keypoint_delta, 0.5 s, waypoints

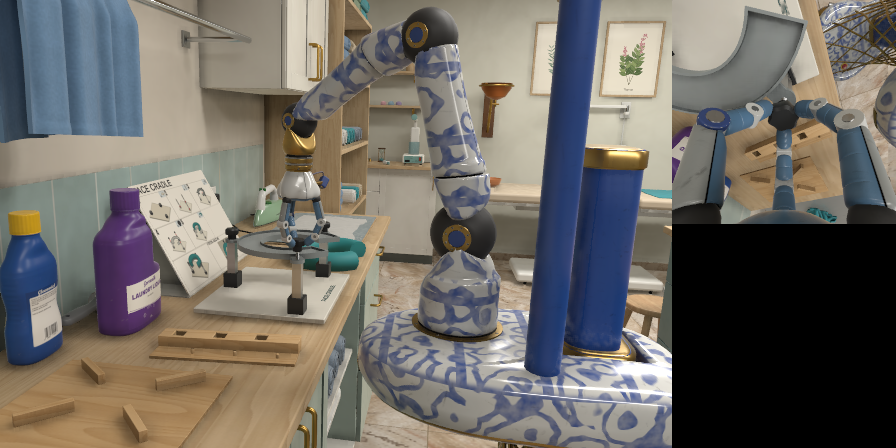R -77 271 1160, -1 100 1, 43 2 -90, 27, tips 0 -22 146, 18 11 146, -18 11 146. Base. Camera 452, 0 20 98, 100 -2 0

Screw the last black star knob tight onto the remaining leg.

R499516500510500487495499512t500516493i481489490m519490490 B500500500
